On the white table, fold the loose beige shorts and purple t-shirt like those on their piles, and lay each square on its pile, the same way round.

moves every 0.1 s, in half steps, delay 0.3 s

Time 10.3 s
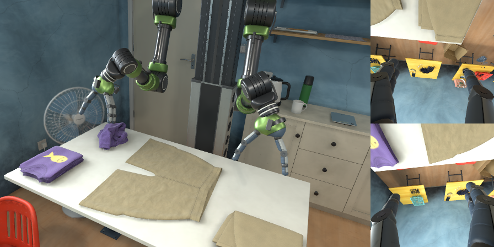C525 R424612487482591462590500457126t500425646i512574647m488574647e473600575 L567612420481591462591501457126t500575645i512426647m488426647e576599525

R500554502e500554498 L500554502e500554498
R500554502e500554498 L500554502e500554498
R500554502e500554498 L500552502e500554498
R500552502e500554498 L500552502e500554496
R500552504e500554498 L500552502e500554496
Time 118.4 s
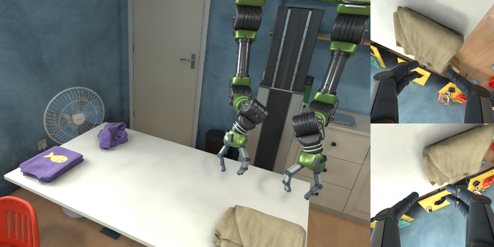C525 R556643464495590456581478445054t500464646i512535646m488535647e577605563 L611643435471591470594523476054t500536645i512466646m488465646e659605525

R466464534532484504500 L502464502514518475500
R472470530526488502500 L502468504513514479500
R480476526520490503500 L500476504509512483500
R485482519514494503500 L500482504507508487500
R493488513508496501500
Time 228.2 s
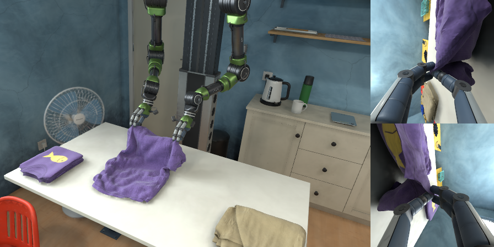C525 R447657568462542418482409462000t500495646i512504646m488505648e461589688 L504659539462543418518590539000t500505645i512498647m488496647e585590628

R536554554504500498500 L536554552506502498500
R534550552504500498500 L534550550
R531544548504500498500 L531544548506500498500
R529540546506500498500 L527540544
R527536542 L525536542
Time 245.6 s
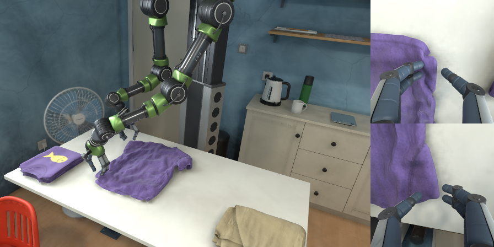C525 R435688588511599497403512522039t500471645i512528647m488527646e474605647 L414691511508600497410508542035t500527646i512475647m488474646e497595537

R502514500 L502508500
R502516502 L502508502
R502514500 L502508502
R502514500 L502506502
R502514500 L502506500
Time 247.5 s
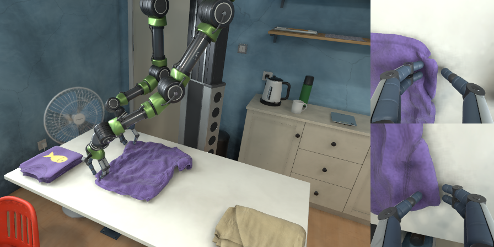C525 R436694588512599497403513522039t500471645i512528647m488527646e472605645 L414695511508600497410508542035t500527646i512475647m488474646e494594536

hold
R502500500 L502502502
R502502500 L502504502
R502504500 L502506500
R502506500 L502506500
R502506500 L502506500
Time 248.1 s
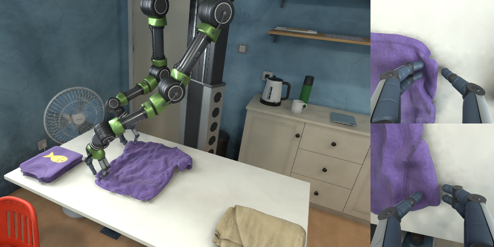C525 R436694588512599497403513522039t500471645i512528647m488527646e472605645 L415695511508600497410508542035t500527646i512475647m488474646e494594536

R504506502
R504506502
R502506502 L504504500t500502501
hold
hold
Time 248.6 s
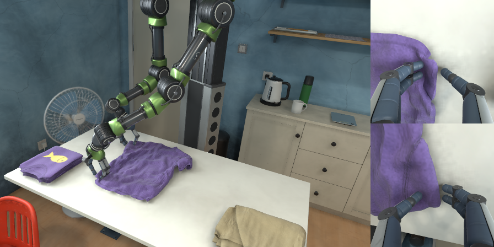C525 R436695588512599497403512522039t500471645i512528646m488527646e471605645 L414696511507600497410508542035t500526645i512474647m488474646e493593535

Rm500501501
R504504500 Lt500503501
Ri500501501m500502501
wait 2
Ri500501501m500502501
Lt500504501
Rt500505500i500496501m500496501 Lt500496501i500505500m500504501
L502502500498500498500t500496500
R502504502500500496500t500505500i500495500m500495500 L504502500498500496500t500495500i500505500m500504500
R504502502t500505500i500495500m500495500 Lt500494500i500505500m500506500
Rt500505500i500495500m500495500 L504502500498500496500i500505500m500506500
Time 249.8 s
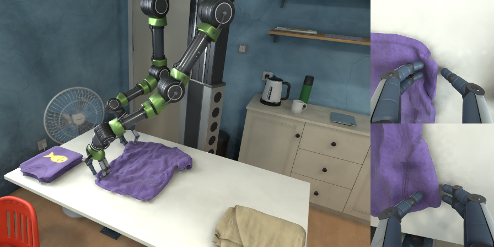C525 R436695588511599497403512522034t500475645i512526647m488525647e471605645 L414695511507600497410508542031t500524646i512477647m488476647e493593535

R504502502500500496500t500505500i500495500m500495500 L504502502498500496500t500495500i500505500m500505500
Rt500505500i500495500m500495500 Lt500495500i500506500m500506500
R502502502498500496500t500505500i500495500m500495500 L504504502500500496500t500495500i500506500m500506500
Rt500505500i500496500m500495500 Lt500496500i500506500m500506500
R502502500498500496500t500505500i500496500m500495500 L504502500498500496500t500496500i500506499m500506499
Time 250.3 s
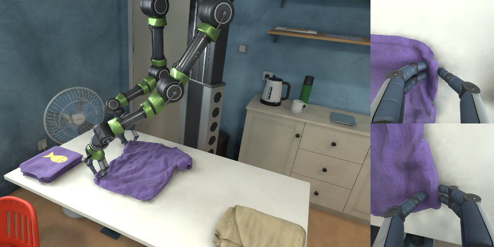C525 R436695588513599497404514522020t500481646i512519646m488518646e471605644 L414696511509599496410510542016t500517645i512484647m488483647e493593536

R502504500t500505500i500496500m500495500 Lt500496500i500506499m500506499
R502504500500500496500t500506500i500496500m500495500 L504502502498500496500t500496501i500506500m500506500
Rt500506499i500496500m500495500 L504504502t500496500
R502502502t500501499i500495500m500495500 Lt500495500i500505500m500505500
R502502502500500498500i500495500m500495500 L504504502500500498500t500494500i500506500m500506500
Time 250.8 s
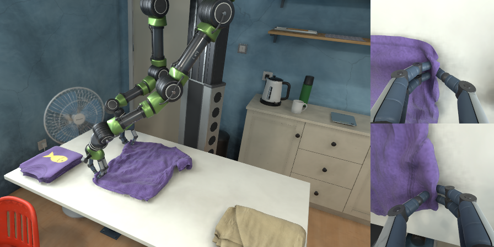C525 R436696588515599496404516522009t500487646i512513646m488512647e470605644 L414696510511599495410512542002t500511645i512492647m488492647e491592535

Ri500495500m500494500 Lt500497500i500504499m500507499
R502504500i500495500m500494500 L504506502500500498500t500495498i500505498m500505498
Ri500494500m500494500 Lt500484492i500514493m500514493
Rt500501500i500494500m500493500 Lt500475486i500521489m500520489
Rt500501500i500494499m500494499 L506504500t500472483i500524487m500523487
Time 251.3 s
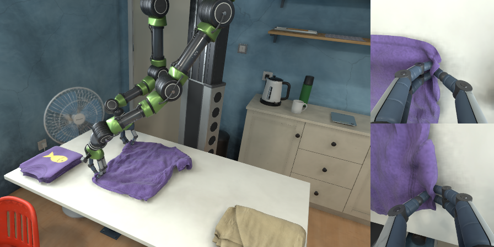C525 R436696588517598496404517522004t500486646i512508647m488507647e470606643 L414695511512599494410513542000t500509647i512493648m488494648e491592535

Rt500509497i500493497m500493497 Li500523488
Rt500520491i500486492m500486492
Rt500528485i500480488m500479488 Lm500522488
Rt500528485
hold
hold
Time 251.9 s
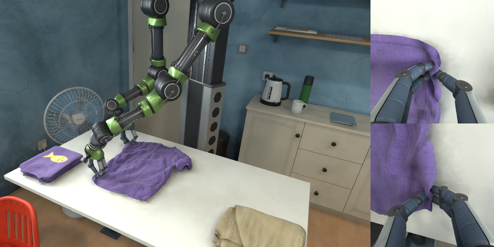C525 R436696588517598496404518522000t500487645i512502646m488503647e470606643 L414696510512599494410514542000t500507645i512496646m488495647e490592535

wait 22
R502498500500500502500 L504500502
R502492500500500504500 L504496502500500504500
R504484500501502508500 L504492500502500506500
R506476500503502510500 L506488500505500510500
R510470497503502514500 L506484498505500512500
R514464497503504516500 L508480497507500514500
R518460495503504520500 L510478495507500518500
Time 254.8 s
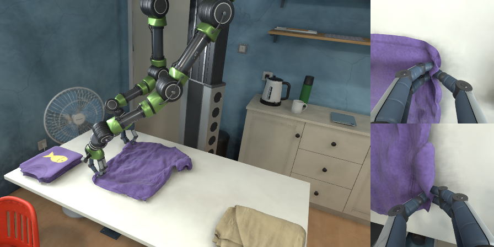C525 R436694588515599497404515523000t500487645i512502646m488503647e472605645 L414695510511599495410512542000t500507645i512496646m488495647e493593536

R522456492506504522500 L512476493509500519500
R527454490508506524500 L514476493509500519500
R535452485510508527500 L515474491507500520500
R545452481510508529500 L519476489507500520500
R552456476512508531500 L523478486507500518500
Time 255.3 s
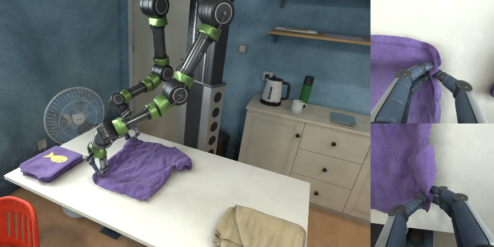C525 R439687587502600500403502525000t500488645i512502646m488503647e476604653 L416691510500600500409500542000t500507645i512496646m488495647e502598537

R558466474510510531500 L525482484509500517500
R562478473510510529500 L525488484509500517500
R566490473510510529500 L527496484507500518500
R570498469510510529500 L529500484507500518500
R572504469510510531500 L531504484507500518500
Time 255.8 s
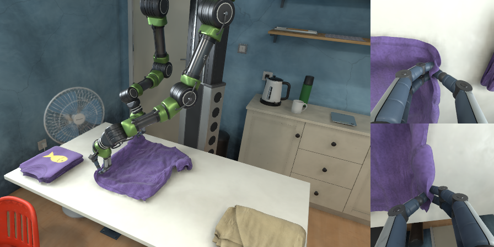C525 R447678583482598509407480530000t500488645i512502646m488503647e471602662 L419687507487599506410486542000t500507645i512496646m488495647e510601539

R572508469510508531500 L531504482507500518500
R568512471508508529500 L529506484507500516500
R564518473508506526500 L525508486507500516500
R560526476506506522500 L523510488505500514500
R557532478505504520500 L521514488505500512500
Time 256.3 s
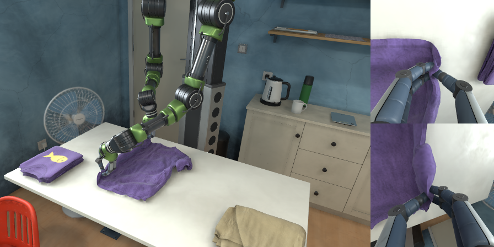C525 R460678577462591518416458533000t500488644i512502646m488503647e461604656 L424687504475596511413473541000t500507645i512496646m488495647e516602539

R549536480505504520500 L517516491505500512500
R541538485505504520500 L516518493505500510500
R531536488505504516500 L512516495505500508500
R525532490505502510500 L510514497502500506500
R518526493502500506500 L508512499
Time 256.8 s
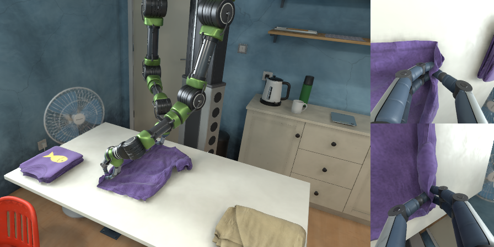C525 R471684572448582524425443534000t500488644i512503646m488503647e461606642 L428690501467593515416463539000t500506645i512496646m488495647e517602537

R514522495502500504500 L506510500500500504500
R510516497500500504500 L504508500
R506514500 L502506500500500504500
R504510500500500502500
R502508502502500502500 L502502502502500502500
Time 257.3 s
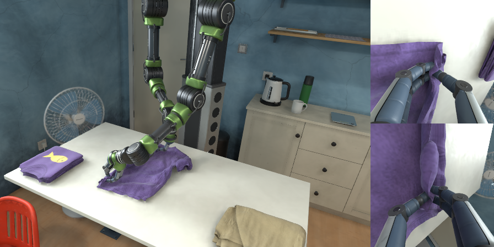C525 R475690570443578526429437533000t500489644i512503646m488504647e463606636 L430693500463592517417460539000t500506645i512496646m488495647e517602536

R502504502 L500500502
hold
L500500502
hold
hold
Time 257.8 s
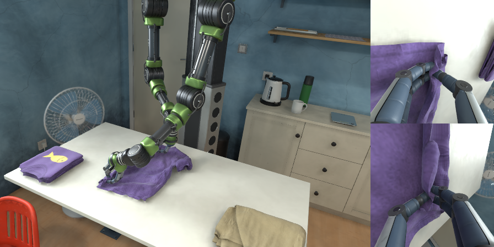C525 R476692570442577527430436532000t500489644i512503646m488504647e464606634 L430694500462591518418458538000t500506645i512496646m488495647e516602535

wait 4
R500500504
hold
hold
R500500502
hold
hold
Rt500524487
hold
hold
hold
R498494502 L500496502
R496488504498500498500 L502494500
R492480507 L502492500
R489478509498500496500 L504492498
R483482511498500496500 L504492498
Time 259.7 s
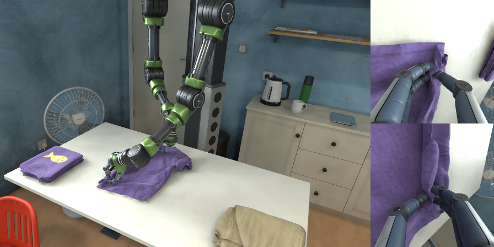C525 R476692570442577527430436532000t500489644i512503646m488504647e464606634 L430694500462591518418458538000t500506645i512496646m488495647e516601534

R477490512 L506494498
R475502514498500498500 L506496498
R479508512 L508498499498500500500
R485514509 L506500500
R492514505 L504502500498500498500
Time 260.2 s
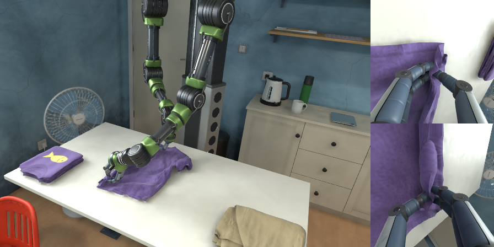C525 R473689571444578526429438533000t500489644i512503646m488504647e462606638 L431693500462591518418458538000t500506645i512496646m488495647e517602535

R496514504 L502502500
R500512502
R500508502 L502500502
hold
hold
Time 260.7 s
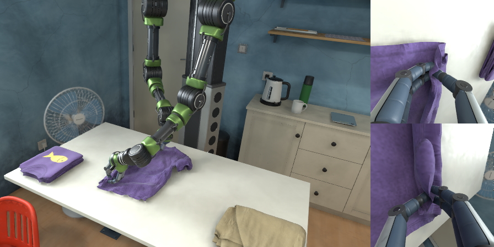C525 R470691573444579526429438533000t500489644i512503646m488504647e462606640 L432693499463591517417459539000t500506645i512496646m488495647e517602535

hold
R502498502498500496500t500521489i500484491m500482490 L500500502497500492500t500478487i500518491m500519490
R502494500495500490500t500509495i500498496m500496495 L500498502495500486500t500492494i500505496m500506495
R504492500493500486500t500495500i500513500m500512499 L500498502493500482500t500508500i500490500m500491499
R506492500493500484500t500489502i500518501m500517500 L500496502491500481500t500514501i500486500m500485500
R508494499493500484500t500487502i500518501m500517500 L502498500491500481500t500516502i500483501m500484501
